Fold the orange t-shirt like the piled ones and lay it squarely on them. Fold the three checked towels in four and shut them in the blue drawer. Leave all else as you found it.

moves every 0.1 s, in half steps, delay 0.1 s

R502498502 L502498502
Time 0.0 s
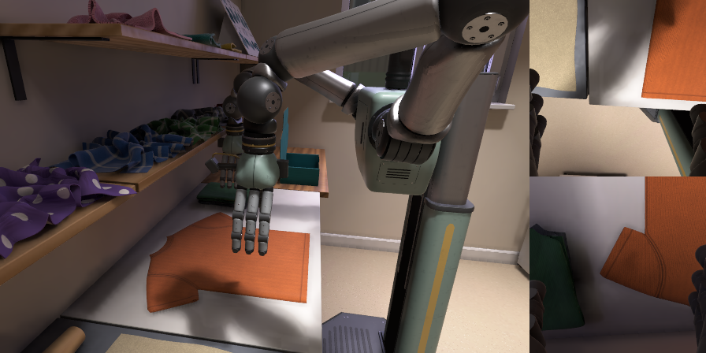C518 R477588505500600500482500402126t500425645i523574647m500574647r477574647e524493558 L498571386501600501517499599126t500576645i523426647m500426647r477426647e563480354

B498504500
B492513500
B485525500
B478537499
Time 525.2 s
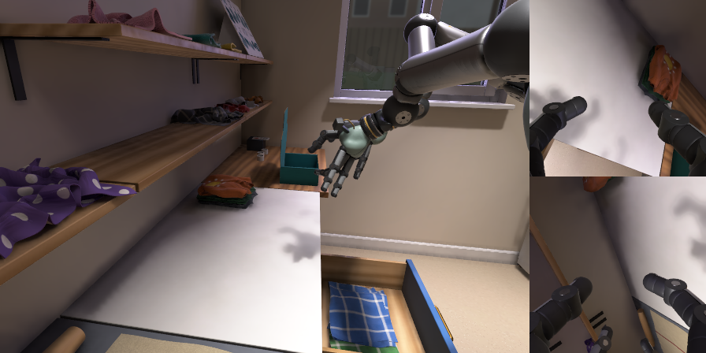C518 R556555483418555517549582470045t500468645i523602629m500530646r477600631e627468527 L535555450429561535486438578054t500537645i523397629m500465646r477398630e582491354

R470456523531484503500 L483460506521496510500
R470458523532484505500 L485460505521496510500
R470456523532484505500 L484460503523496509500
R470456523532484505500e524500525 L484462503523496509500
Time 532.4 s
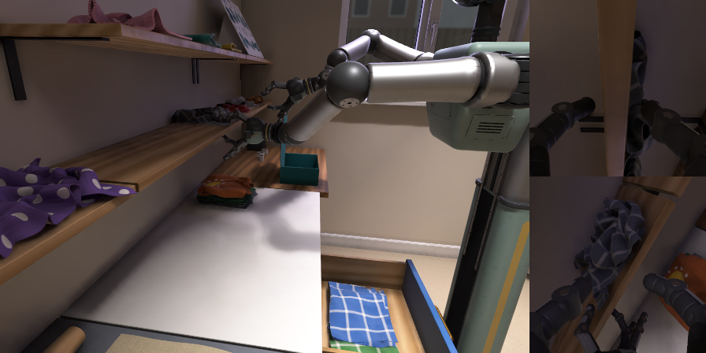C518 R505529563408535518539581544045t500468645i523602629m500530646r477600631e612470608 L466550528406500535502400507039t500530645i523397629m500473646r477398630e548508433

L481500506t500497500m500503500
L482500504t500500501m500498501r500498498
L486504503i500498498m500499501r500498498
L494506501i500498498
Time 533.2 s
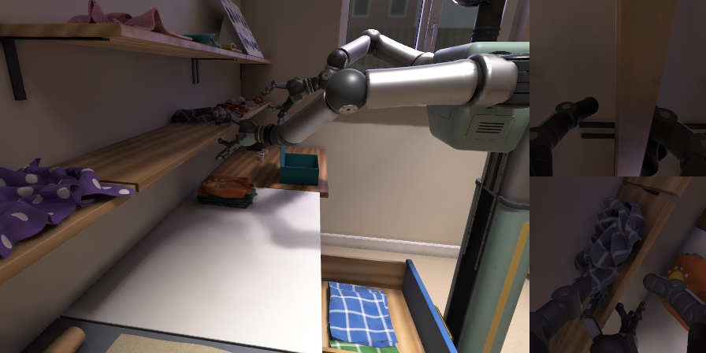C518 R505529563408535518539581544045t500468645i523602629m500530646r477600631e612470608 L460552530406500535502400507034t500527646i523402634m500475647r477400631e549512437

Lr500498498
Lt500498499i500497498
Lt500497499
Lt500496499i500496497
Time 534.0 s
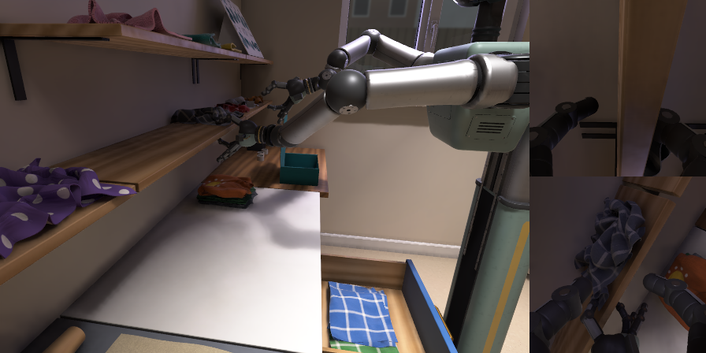C518 R505529563408535518539581544045t500468645i523602629m500530646r477600631e612470608 L460553530406500535502400507036t500529645i523398630m500475647r477397629e549512437

Lt500494499
hold
L502504498500500500500t500493499
hold
Lt500492498
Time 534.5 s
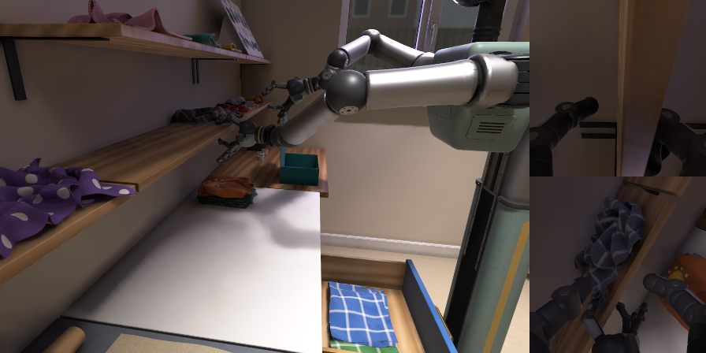C518 R505529563408535518539581544045t500468645i523602629m500530646r477600631e612470608 L460553530406500535503400506036t500529645i523397629m500475647r477397629e549512438

L505502495
L508504490t500491498
L512504487t500491498
L515504482t500490498
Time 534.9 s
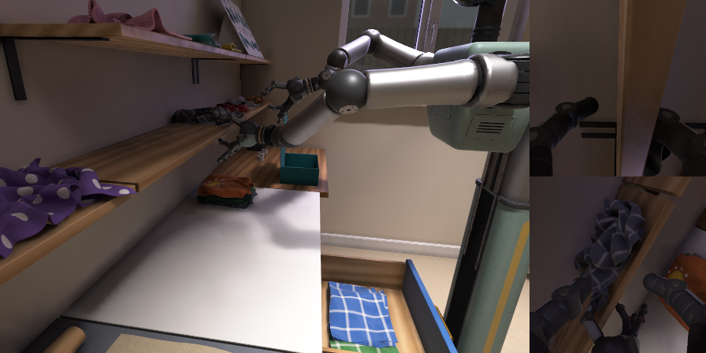C518 R505529563408535518539581544045t500468645i523602629m500530646r477600631e612470608 L461553530406500535503400506036t500529645i523397629m500475647r477397629e549512437

L516504480
L518504480
L520506479t500490498
L520506479t500490497
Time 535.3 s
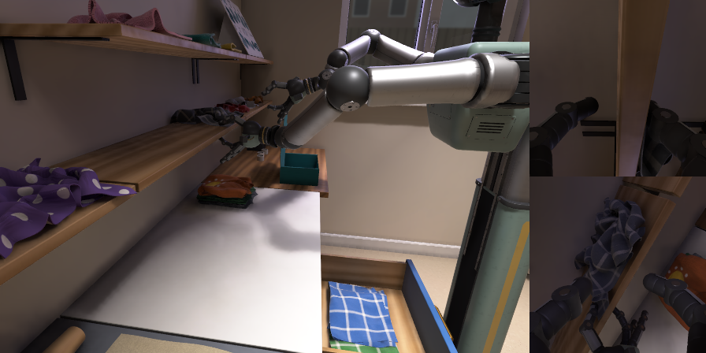C518 R505529563408535518539581544045t500468645i523602629m500530646r477600631e612470608 L464552526406500535503400506035t500528645i523397629m500475647r477397629e548510434

L520506479
L518506480t500489497
L518506480
L520506477t500489497
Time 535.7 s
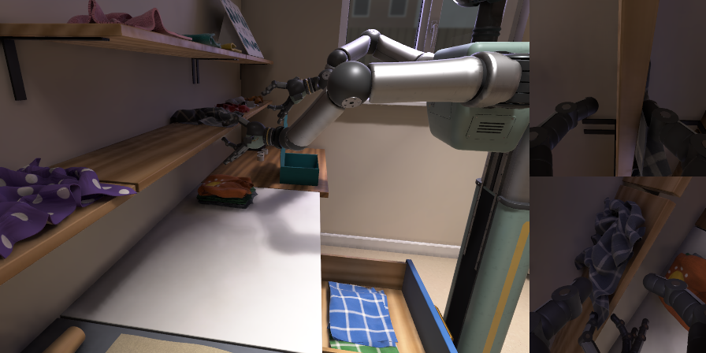C518 R505529563408535518539581544045t500468645i523602629m500530646r477600631e612470608 L468552523406500535503400506035t500528645i523397629m500475647r477397629e548508431

L518506480
L517506482
L513506485t500489497
L512506487
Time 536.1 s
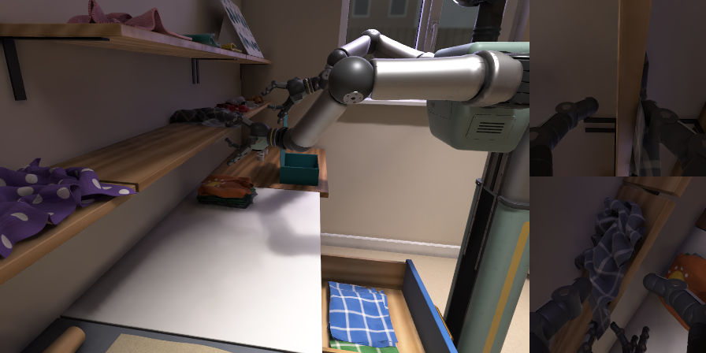C518 R505529563408535518539581544045t500468645i523602629m500530646r477600631e612470608 L471552520406499535503400506035t500527645i523397629m500475647r477397629e548505428

Lt500488497
hold
Lt500490497
Lt500493498
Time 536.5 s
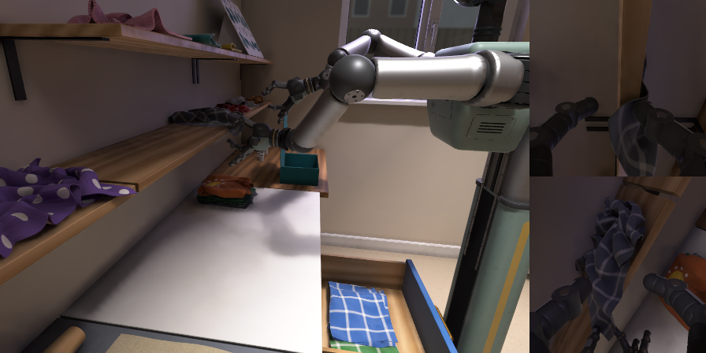C518 R505529563408534518539581544045t500468645i523602629m500530646r477600631e612470608 L473553519407500536503400506029t500521644i523397629m500475647r477397629e548505428

Lt500497499
Lt500499500
Lt500500501
Lt500501501
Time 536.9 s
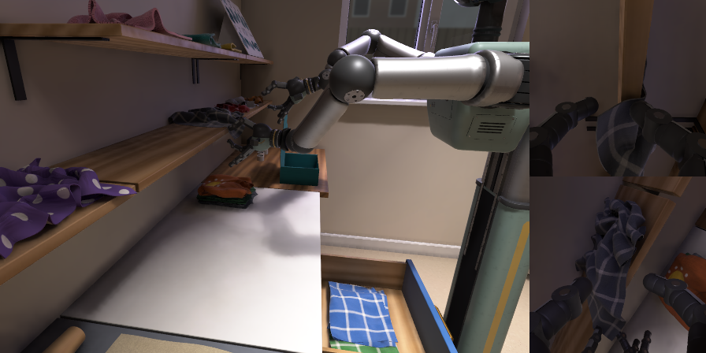C518 R505529563408535518539581544045t500468645i523602629m500530646r477600631e612470608 L473553519407499535503400506027t500520643i523397629m500475647r477397629e548505428

Lt500502501
L500496498t500503501
L507492496t500504501
L516488499t500505501
L521486502t500504501
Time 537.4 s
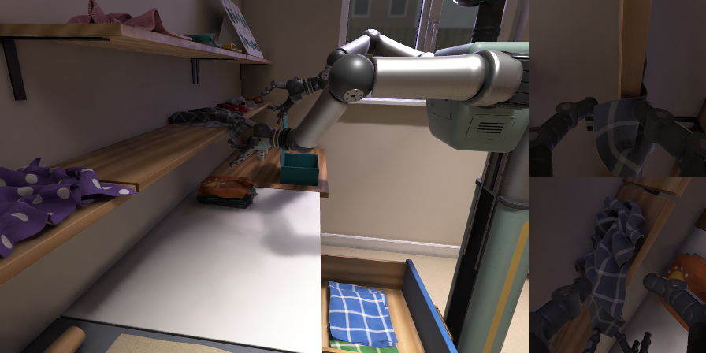C518 R505529563408535518539581544045t500468645i523602629m500530646r477600631e612470608 L473553519406500535503400507030t500523644i523397629m500475647r477397629e548504428

L521488504
L516492507
L510494506
hold
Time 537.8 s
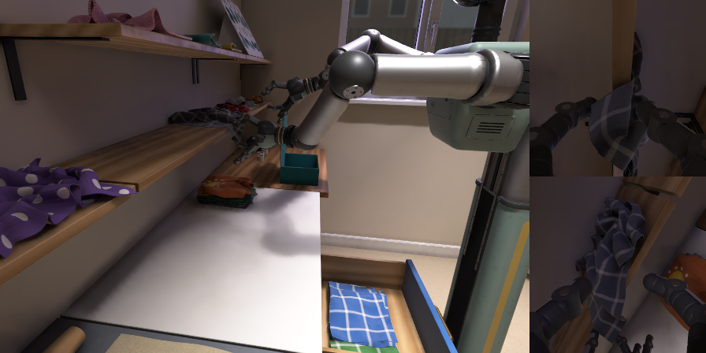C518 R505529563408535518539581544045t500468645i523602629m500530646r477600631e612470608 L477551520406500535503400507033t500526645i523397629m500475647r477397629e548503428

hold
L503498497
hold
Lt500497500m500504500
Lt500495500m500505500
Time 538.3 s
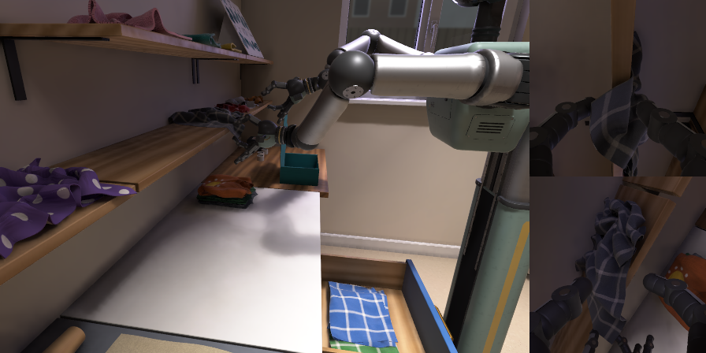C518 R505529563408535518539581544045t500468645i523602629m500530646r477600631e612470608 L477551520406500535503400507033t500526645i523397629m500475647r477397629e548502428

Lm500505500
Lt500495500m500505500
Lt500495500m500505500
Lm500505500
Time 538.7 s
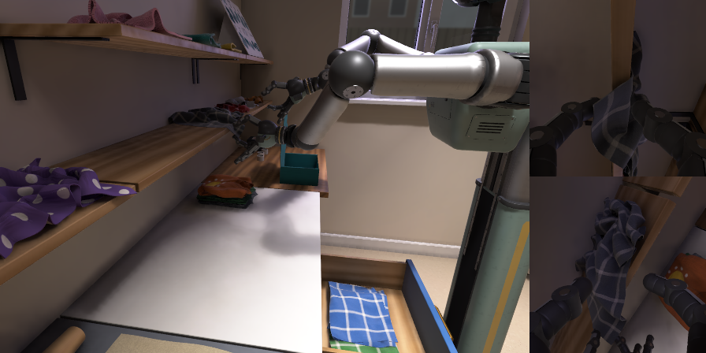C518 R505529563408535518539581544045t500468645i523602629m500530646r477600631e612470608 L477551520406500535503400507023t500521645i523397629m500480647r477397629e548502428

Lt500495500m500505500
Lt500496500m500505500
Lt500496500m500505500
Lt500496500m500506500
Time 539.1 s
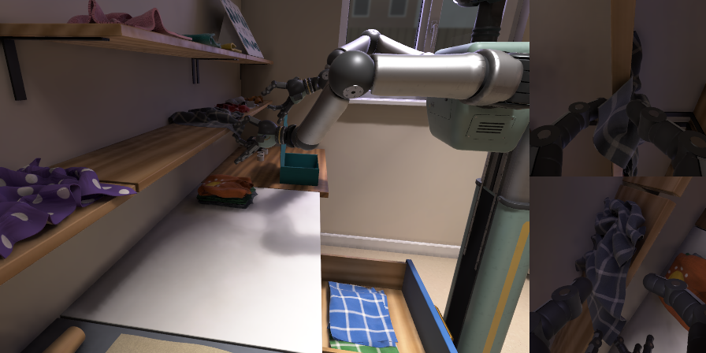C518 R505529563408535518539581544045t500468645i523602629m500530646r477600631e612470608 L477551520406500535503400507012t500516645i523397629m500486647r477397629e548502428

Lt500496500m500506500
Lt500496500m500506500
Lt500496500m500506499
Lt500496500m500506499
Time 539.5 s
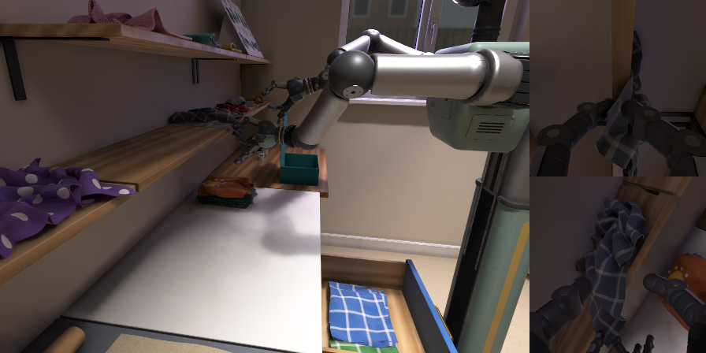C518 R505529563408535518539581544045t500468645i523602629m500530646r477600631e612470608 L477551520406500535503400507001t500512645i523397629m500493647r477397629e548502428

Lt500495500m500506499
Lt500494499
Lt500493497i500501501m500512495r500501501
Lt500480489i500504503m500531481r500505504
Lt500469480i500506505m500544465r500506505
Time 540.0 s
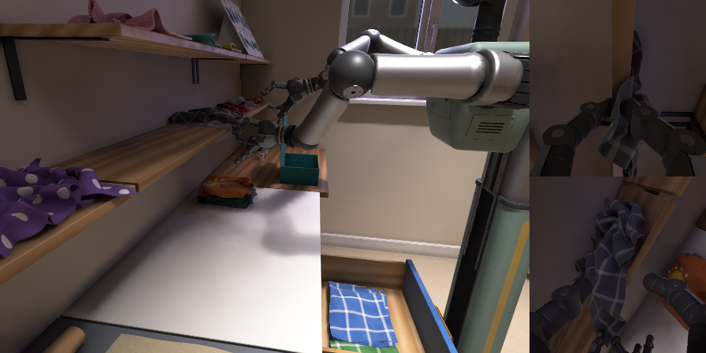C518 R505529563408535518539581544045t500468645i523602629m500530646r477600631e612470608 L477551520406500535503400507000t500511646i523398629m500494648r477398630e548502428

Lt500466477i500506505m500547459r500506505
Lt500467478i500506505r500506505
Li500506505m500547460r500506505
Li500507505r500507505
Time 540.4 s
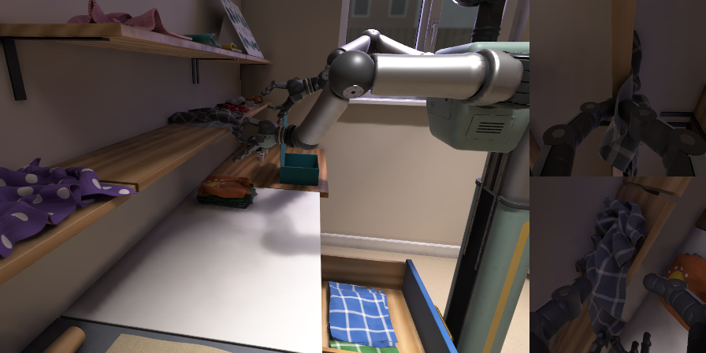C518 R505529563408535518539581544045t500468645i523602629m500530646r477600631e612470608 L477551520406500535503400507000t500509645i523405636m500495647r477405636e548502428

Li500506504r500507504
Lr500504503
Li500504502r500505503
Li500504502
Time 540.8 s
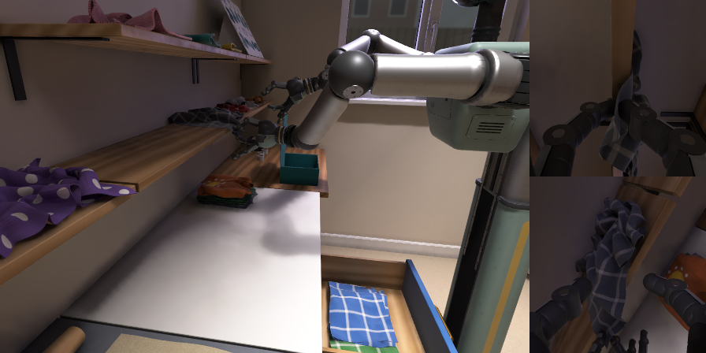C518 R505529563408535518539581544045t500468645i523602629m500530646r477600631e612470608 L477551520406500535503400507000t500509645i523412640m500495647r477412640e548502428

Li500504502r500501501
Li500505502r500501501
Li500505502r500501500
Li500505502r500498498
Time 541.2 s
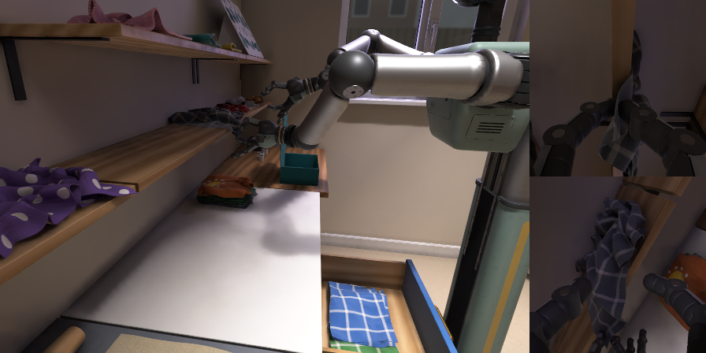C518 R505529563408535518539581544045t500468645i523602629m500530646r477600631e612470608 L477551520406500535503400507000t500509645i523418643m500495647r477414642e548502428

Li500504502
hold
hold
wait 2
L501490494498500498500
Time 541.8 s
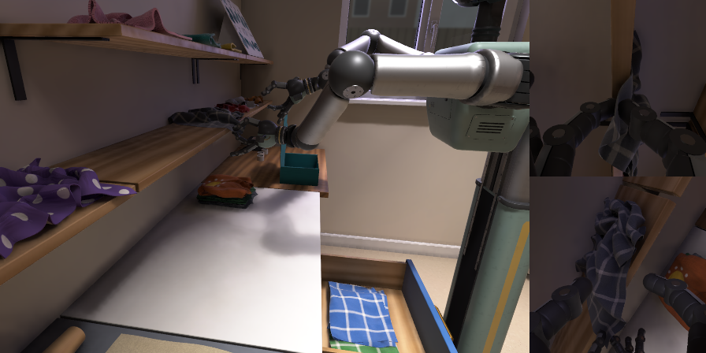C518 R505529563408535518539581544045t500468645i523602629m500530646r477600631e612470608 L477551520406500535503400507000t500509645i523423645m500495647r477417644e548502428

L499482488495500497500
L496472480491500496500
L495466477489500494500
L492466473482502494500
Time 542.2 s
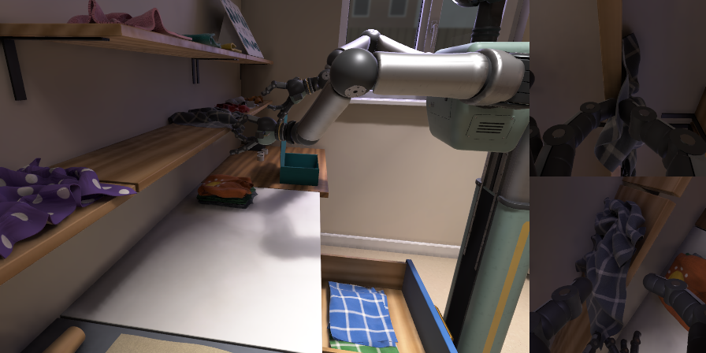C518 R505529563408535518539581544045t500468645i523602629m500530646r477600631e612470608 L477548518406503535501401510000t500509645i523423645m500495647r477417644e548501423

L490470474478502493500
L488470472473502490500
L486472474471502488500
L484474475469502488500
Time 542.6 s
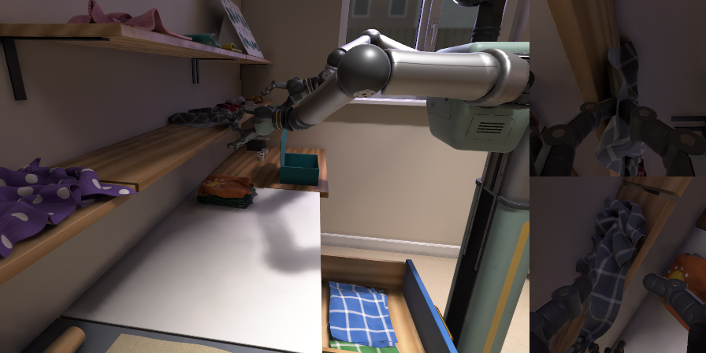C518 R505529563408535518539581544045t500468645i523602629m500530646r477600631e612470608 L474541513407514535495404526000t500509645i523423645m500495647r477417644e549501411

L484478475469500488500
L482482475469500488500
L484486475469502488500
L484488473469504488500
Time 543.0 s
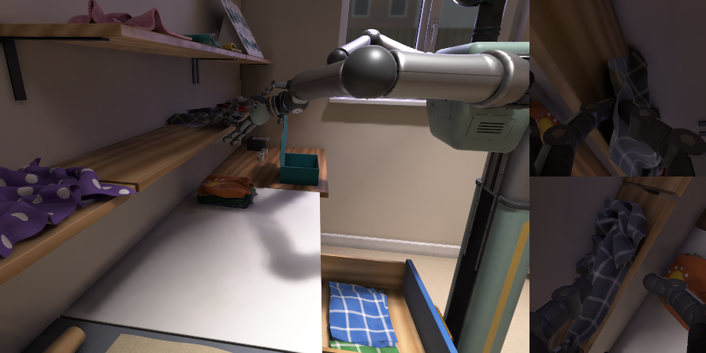C518 R505529563408535518539581544045t500468645i523602629m500530646r477600631e612470608 L470537507410530530487413547000t500509644i523423645m500495647r477417644e550501407

L483490471471506488500
L483492469472508486500
L481492467472510486500
L481492469472510486500
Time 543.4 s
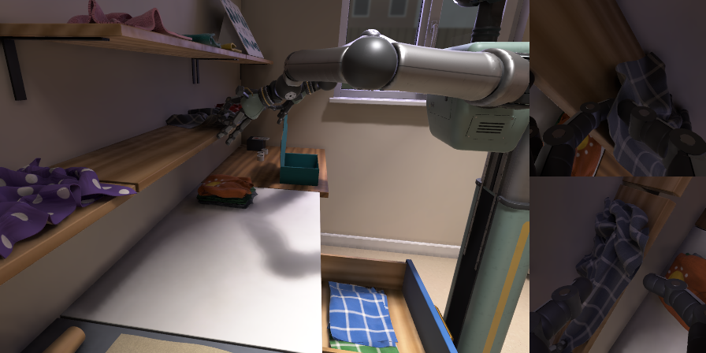C518 R505529563408535518539581544045t500468645i523602629m500530646r477600631e612470608 L467536501415545526482427566000t500509644i523423645m500495647r477417644e550497408

L481494469472508486500
L483494467472508486500
L482494465472510486500
L482494465472510486500
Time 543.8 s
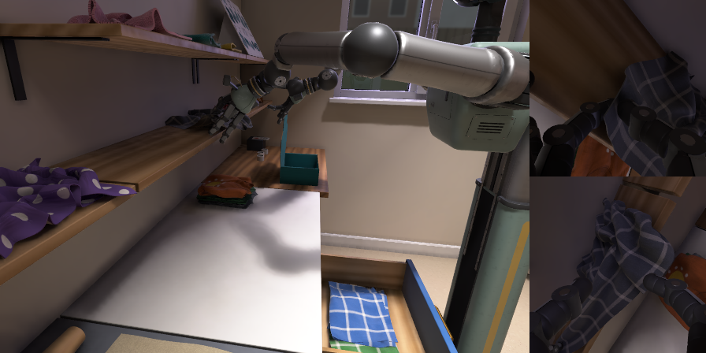C518 R505529563408535518539581544045t500468645i523602629m500530646r477600631e612470608 L462535494422559521480444581000t500508644i523423645m500495647r477417644e551491410

L484494463473510488500
L485498460475512487500
L485498458477514489500
L487500458480514492500
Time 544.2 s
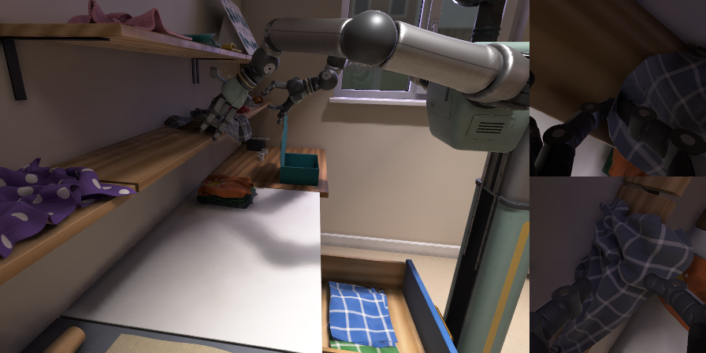C518 R505529563408535518539581544045t500468645i523602629m500530646r477600631e612470608 L459535486430570515482464591000t500508644i523423645m500495647r477417644e551486414

L489502459484514493500
L493504467489510494500
L495502477491506496500
L499500488496504499500
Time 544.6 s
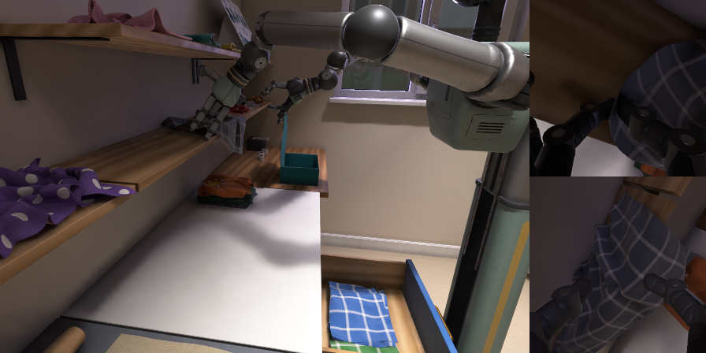C518 R505529563408535518539581544045t500468645i523602629m500530646r477600631e612470608 L456536478436576512490476596000t500508644i523423645m500495647r477417644e551484414

L501498496
hold
hold
hold
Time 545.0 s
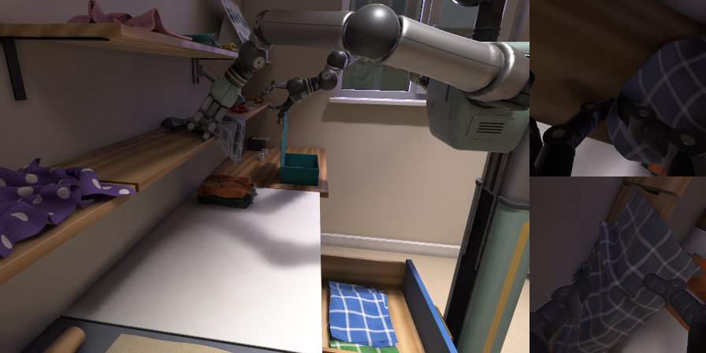C518 R505529563408535518539581544045t500468645i523602629m500530646r477600631e612470608 L455536476437576512492478597000t500508644i523423645m500495647r477417644e551483413

hold
hold
hold
hold
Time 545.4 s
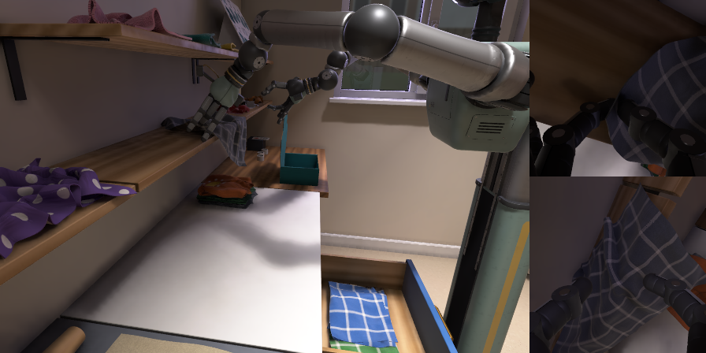C518 R505529563408535518539581544045t500468645i523602629m500530646r477600631e612470608 L455536476437576512492478597000t500508644i523423645m500495647r477417644e551483413

hold
hold
hold
hold
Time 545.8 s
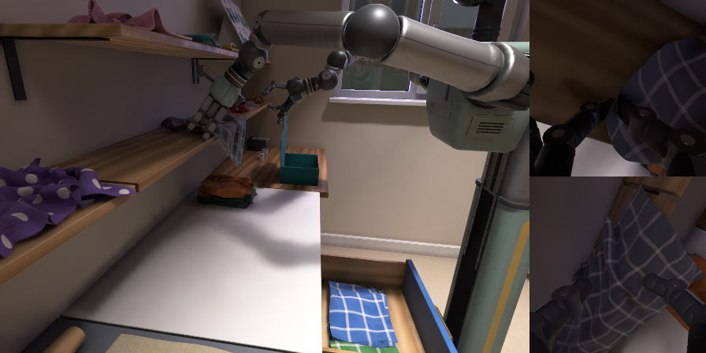C518 R505529563408535518539581544045t500468645i523602629m500530646r477600631e612470608 L455536476437576512492478597000t500508644i523423645m500495647r477417644e551483413

hold
hold
hold
hold
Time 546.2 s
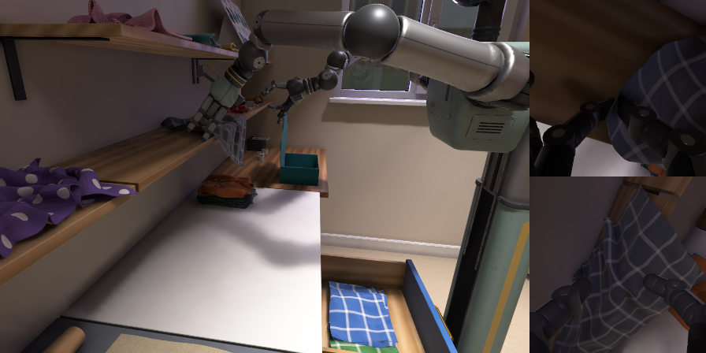C518 R505529563408535518539581544045t500468645i523602629m500530646r477600631e612470608 L455536476437576512492478597000t500508644i523423645m500495647r477417644e551483413

hold
hold
hold
hold
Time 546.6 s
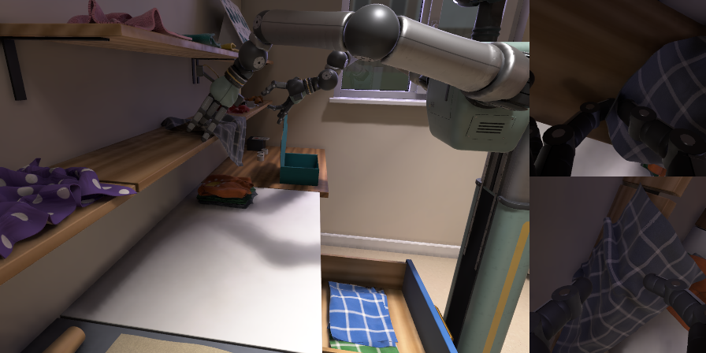C518 R505529563408535518539581544045t500468645i523602629m500530646r477600631e612470608 L455536476437576512492478597000t500508644i523423645m500495647r477417644e551483413

hold
hold
hold
hold
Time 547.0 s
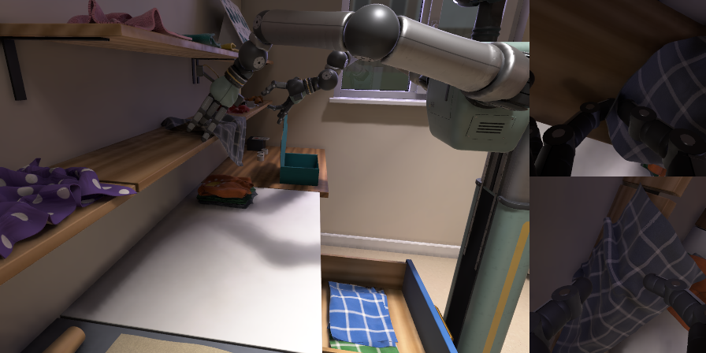C518 R505529563408535518539581544045t500468645i523602629m500530646r477600631e612470608 L455536476437576512492478597000t500508644i523423645m500495647r477417644e551483413

hold
hold
L497498495498502502500
L490500490499502506500
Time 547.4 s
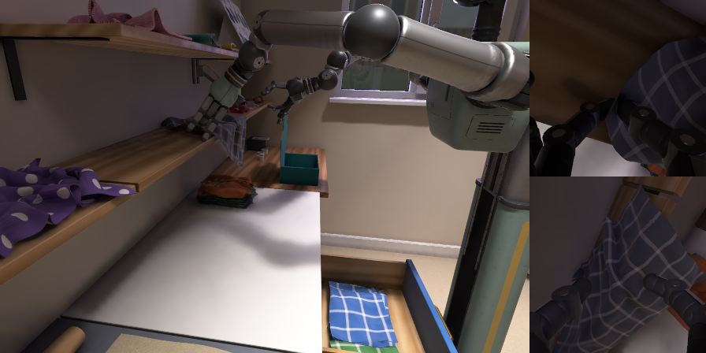C518 R505529563408535518539581544045t500468645i523602629m500530646r477600631e612470608 L455536476437576512492478597000t500508644i523423645m500495647r477417644e551483413

L482502483501502512500
L477502478499504515500
L473502471497504515500
L471502470497504515500
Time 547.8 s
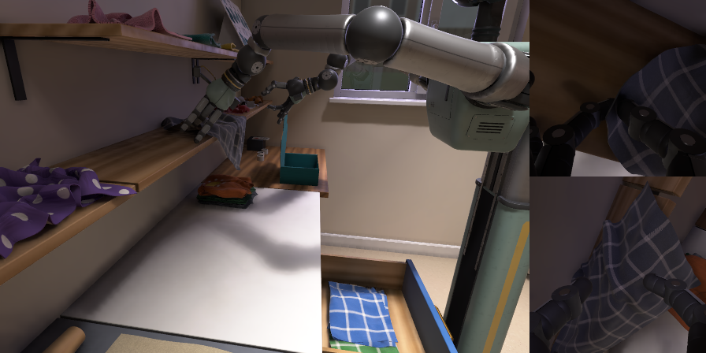C518 R505529563408535518539581544045t500468645i523602629m500530646r477600631e612470608 L451536473431572513495478597000t500508644i523423645m500494647r477417644e552485410

L475502469499504513500
L479500472498504511500
L484500475498502509500t500473484i500501500m500542468r500495497
L492500483499502506500t500478488i500504502m500536476r500497498
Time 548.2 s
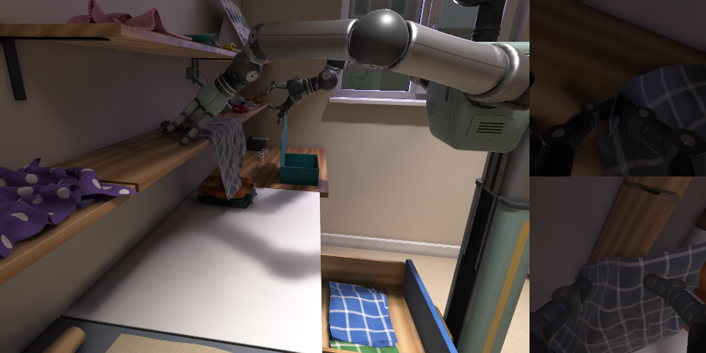C518 R505529563408535518539581544045t500468645i523602629m500530646r477600631e612470608 L445537467425565514500480598000t500508644i523423645m500494647r477417644e552487404

L498500490501502504500t500484493m500528484
Li500501501m500527485r500497498
Li500499499r500495497
Lt500481490i500498499m500532480
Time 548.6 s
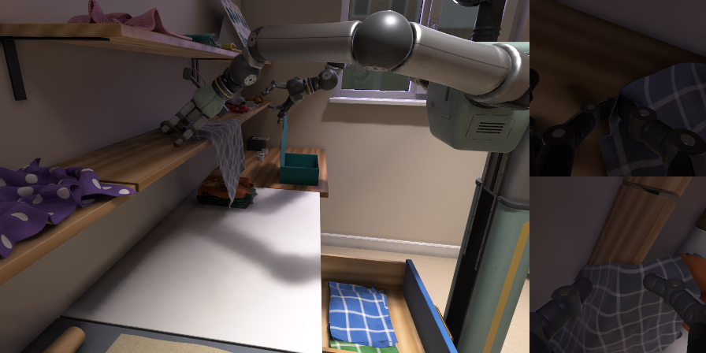C518 R505529563408535518539581544045t500468645i523602629m500530646r477600631e612470608 L443537464424563514502480598000t500509645i523426647m500494648r477417644e553488402

Lt500478488i500498499m500536476
Lt500475485i500498499m500540471
Lt500472483m500543466
Lt500470480m500546461r500498499
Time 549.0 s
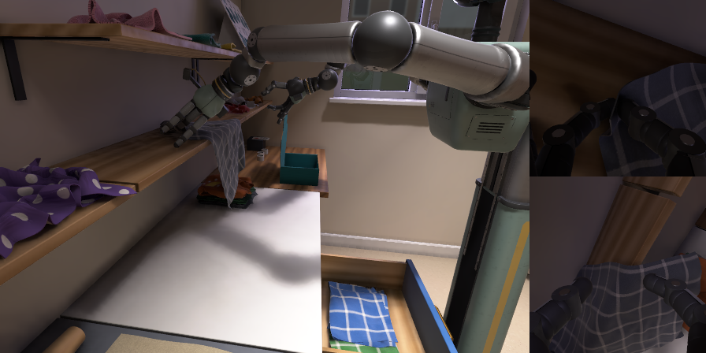C518 R505529563408535518539581544045t500468645i523602629m500530646r477600631e612470608 L443537464424563514502480598000t500508645i523424646m500494648r477413641e553488402

Lt500469479m500548459 B500501500
Lt500471482m500545464 B500509500
Lt500476487i500503501m500539473r500501500 B500522500
Lt500482491i500505502m500531481r500502501 B500536500
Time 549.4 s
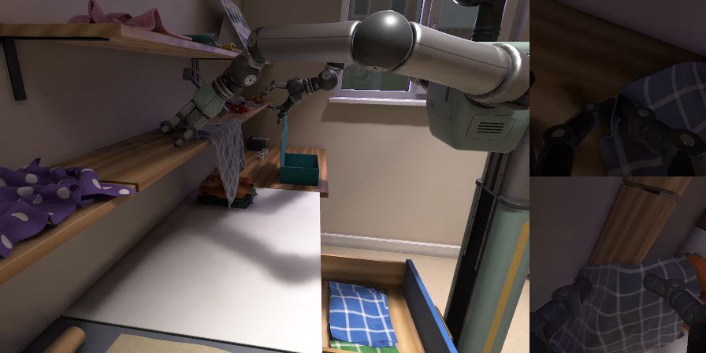C518 R505529562408535518539581543045t500468645i523602629m500530646r477600631e612470607 L443537464424563514502480598000t500508644i523423645m500494648r477412641e553488401

Lt500485492i500502501m500527484r500503502 B500548500
Lt500484492i500499500m500528483r500504502 B500556500
Lt500483492m500529483r500502501 B500560500
Lt500480489i500498499m500534478r500499499 B500559500
